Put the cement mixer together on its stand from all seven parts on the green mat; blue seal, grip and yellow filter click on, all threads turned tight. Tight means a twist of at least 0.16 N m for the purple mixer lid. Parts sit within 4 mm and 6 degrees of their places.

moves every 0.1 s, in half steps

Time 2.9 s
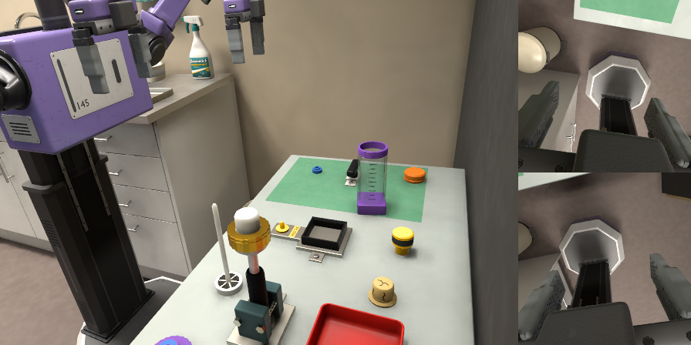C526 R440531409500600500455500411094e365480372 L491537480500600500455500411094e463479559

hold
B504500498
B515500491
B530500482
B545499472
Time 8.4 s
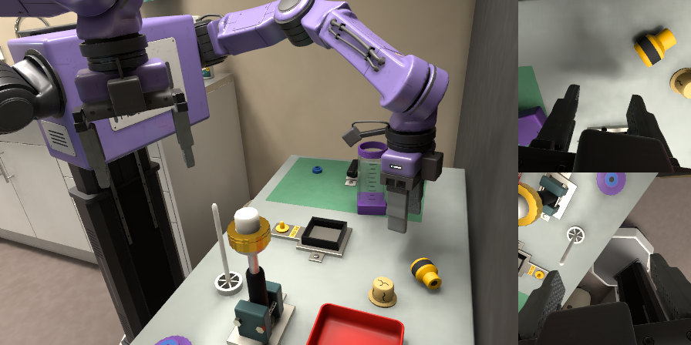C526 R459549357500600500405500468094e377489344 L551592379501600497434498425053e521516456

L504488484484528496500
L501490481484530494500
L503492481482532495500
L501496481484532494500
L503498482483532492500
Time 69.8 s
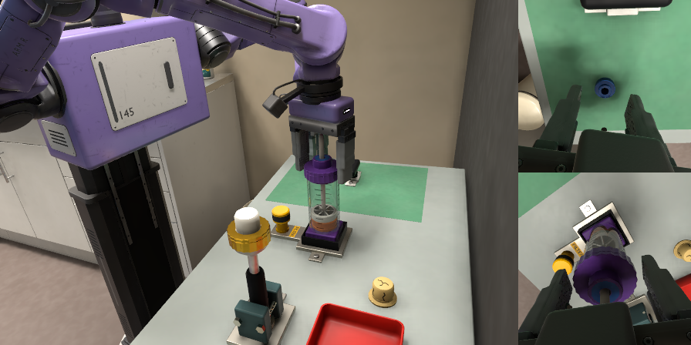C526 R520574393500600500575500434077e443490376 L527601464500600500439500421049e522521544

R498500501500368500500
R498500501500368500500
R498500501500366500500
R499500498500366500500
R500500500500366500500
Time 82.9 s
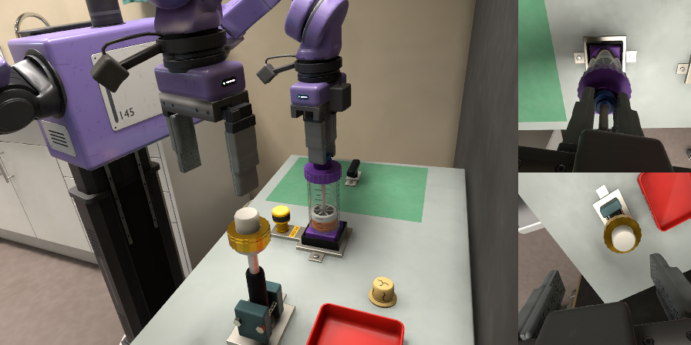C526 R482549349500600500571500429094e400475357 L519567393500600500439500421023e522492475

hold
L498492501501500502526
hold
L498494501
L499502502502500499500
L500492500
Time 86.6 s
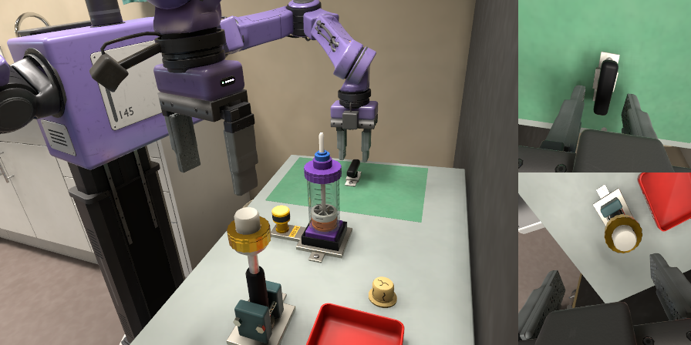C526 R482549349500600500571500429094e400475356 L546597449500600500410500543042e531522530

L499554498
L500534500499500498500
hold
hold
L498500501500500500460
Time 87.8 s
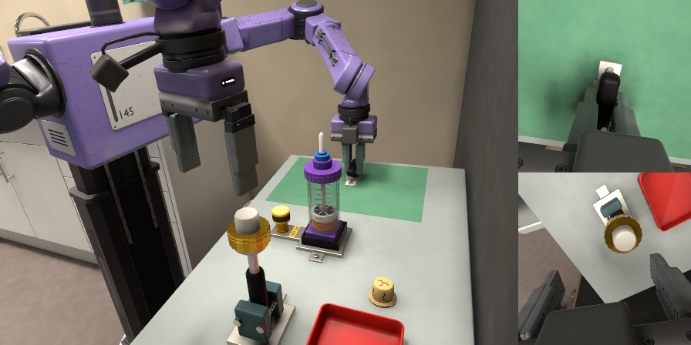C526 R482549349500600500571500429094e400475356 L546603449500600500410500543018e532523528

L499426496
L493406491e495476504
L490390478e498470494
L482386466e502462479
L475386449e508454460
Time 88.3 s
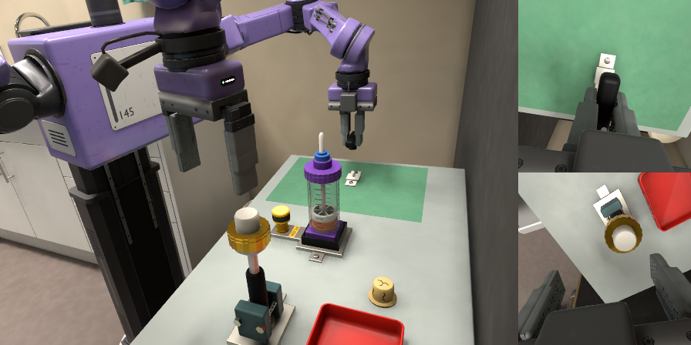C526 R482549349500600500571500429094e400475356 L544582445501600500410501543018e531518529

L470392436
L464400425
L460408418
L458418410
L455424405e497448409
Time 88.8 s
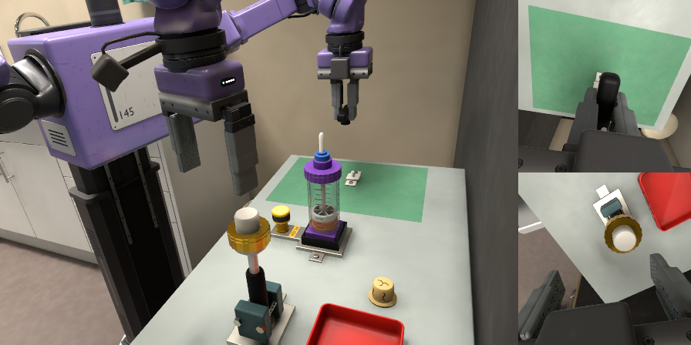C526 R482549349500600500571500429094e400475356 L537562429500600500410500543018e532506515

L454430401e492450405
L451434398e487456402
L450438396e480458398
L450444396e475462395
L450452396e469470397
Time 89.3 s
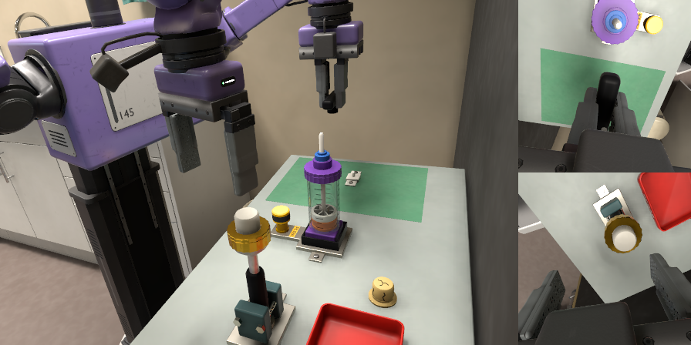C526 R482549349500600500571500429094e400475357 L526549407500600501410500543018e529496493

L451460398e466476400
L460484418
L473504441
L488514470
hold
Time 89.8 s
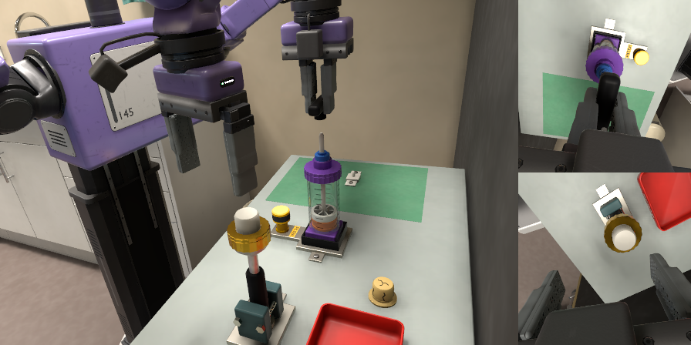C526 R482549349500600500571500429094e400475357 L519546393500600500410500543018e524493477

L499502498
hold
hold
L499516498
L501534498
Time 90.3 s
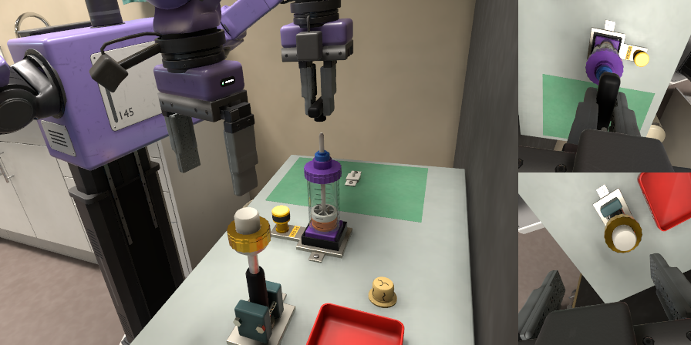C526 R482549349500600500571500429094e400475356 L519548393500600500410500543018e524493477

L501544498
L502540499
L500534500
L498528501e508516500
L500520500e508516498
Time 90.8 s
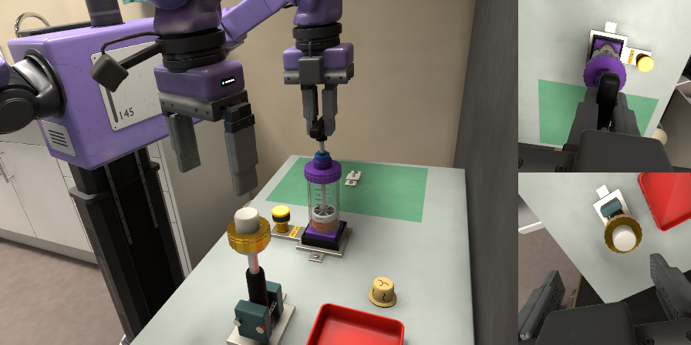C526 R482549349500600500571500429094e400475356 L519556392500600500410500543018e525496476

L500510500
hold
hold
L502512499
L502520499
L502526499
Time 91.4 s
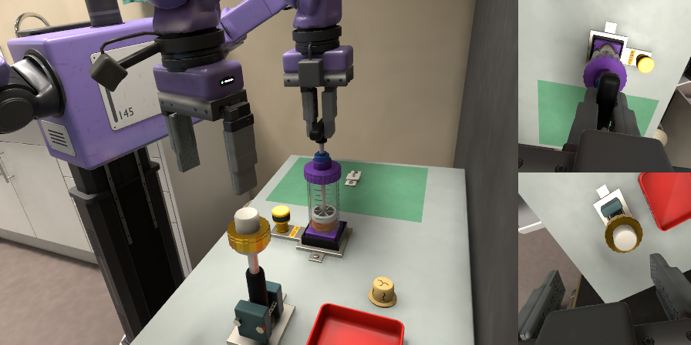C526 R482549349500600500571500429094e400475356 L519556392501600500410501543018e526498476

L500530500
L502530499
L501528498
L503520497
L501512498
L501506498
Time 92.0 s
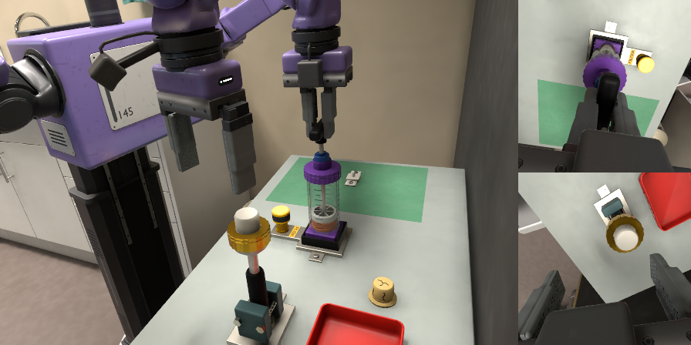C526 R481549350500600500571499429094e400475356 L519556393501600500410501543018e526498476

L502502499
hold
hold
hold
L500502500500500500525
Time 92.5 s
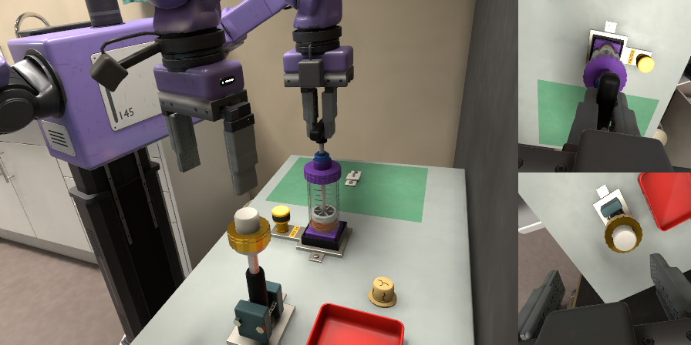C526 R482549349500600500571500429094e400475357 L519556393500600500410500543019e526497476

hold
hold
hold
L500486500
L500464500
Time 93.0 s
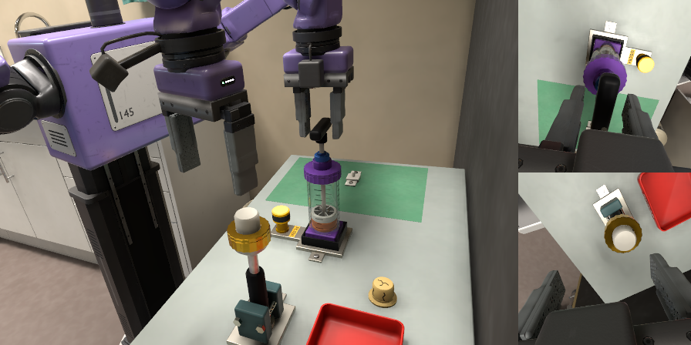C526 R482549349500600500571500429094e400475357 L519556393500600500410500543043e526497476

L496444507500500500540
L488438524500500500540e494472522
L473442551500500500540e499470548
L459452582500500500518e505472576
L446460604e504470596
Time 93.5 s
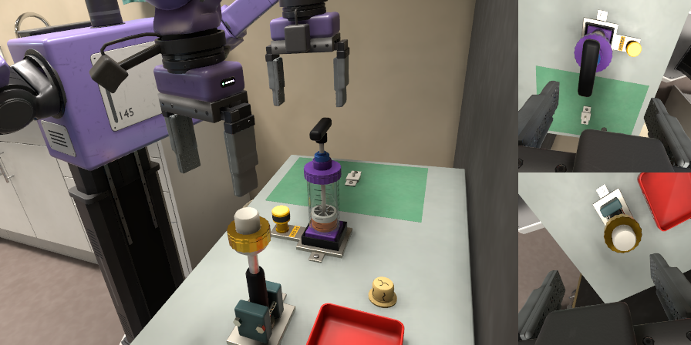C526 R482549349500600500571500429094e400475356 L515544401501600500410501543094e525491483

L439468617e502474605
L443476609e500480596
L453482590e497488578
L469490561
L484494532
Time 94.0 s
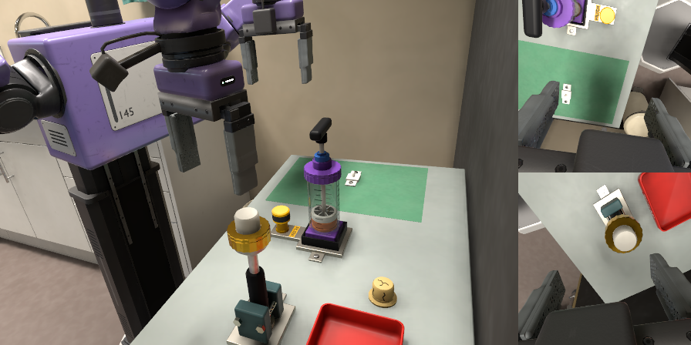C526 R482549349500600500571500429094e400475356 L505539421501600499410501543094e525487502

hold
hold
hold
hold
hold
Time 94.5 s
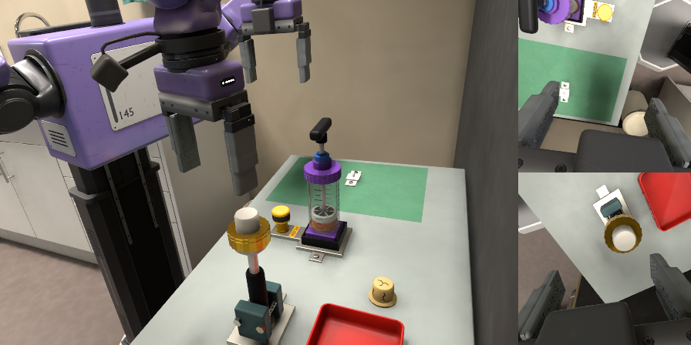C526 R482549349500600500571500429094e400475356 L505539421500600500410500543094e524487503

hold
hold
hold
hold
hold
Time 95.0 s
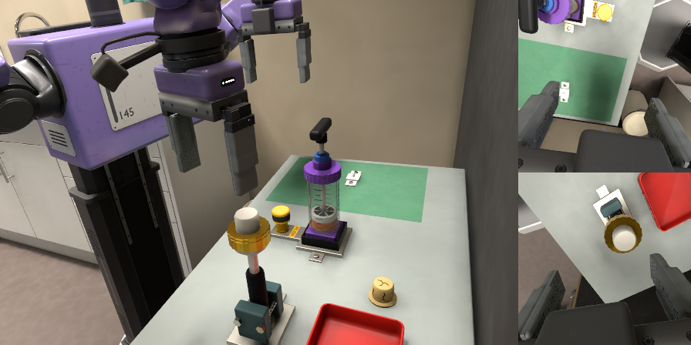C526 R482549349500600500571500429094e400475357 L505539421500600500410500543094e524487503

done
